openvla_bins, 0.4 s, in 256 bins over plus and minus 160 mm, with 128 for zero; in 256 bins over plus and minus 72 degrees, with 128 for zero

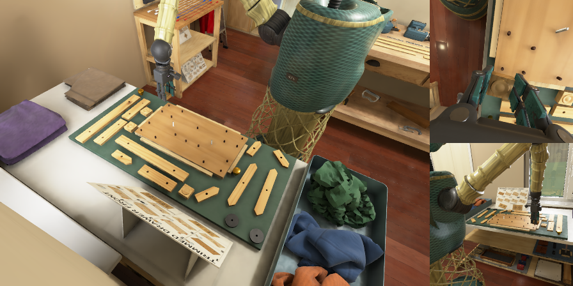R -247 -248 1132, -7 64 76, -59 59 -55, 44. Base. Camera 825, 7 -65 -76

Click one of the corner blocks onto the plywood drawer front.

138 146 139 128 121 120 78 128 128 128
